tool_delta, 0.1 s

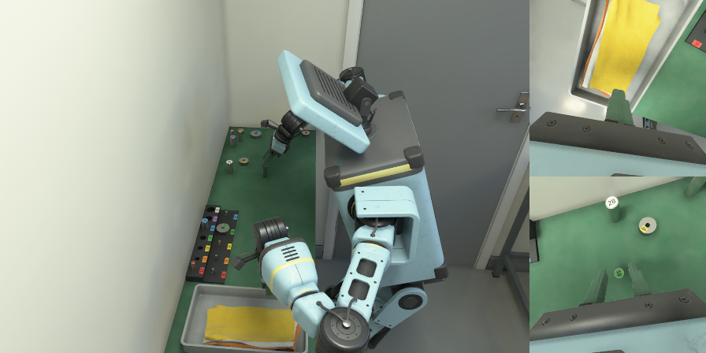R -1 1067 1514, -50 86 4, 9 0 100, 37. L 10 996 815, 0 100 0, -8 0 100, 0. Base. Camera 1148, 0 60 80, 100 0 0

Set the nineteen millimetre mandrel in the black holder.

R493500512 B500500500
